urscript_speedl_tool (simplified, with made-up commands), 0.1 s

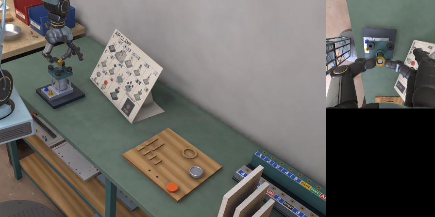R -386 986 1578, -2 100 0, 74 1 67, 21, tips 0 -24 159, 30 95 176, 0 20 160, -30 95 176. Camera 1187, 6 61 79, 100 -10 0

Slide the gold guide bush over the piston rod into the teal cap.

speedl(in_tool([-0.009, -0.001, 0.078, 0.00, 0.00, 0.00]), a=5)
rq_move(245)
set_thumb([0.000, 0.000, 0.000])
set_index([0.000, 0.000, 0.000])
set_middle([0.000, 0.000, 0.000])
set_ring([0.000, -0.013, 0.002])
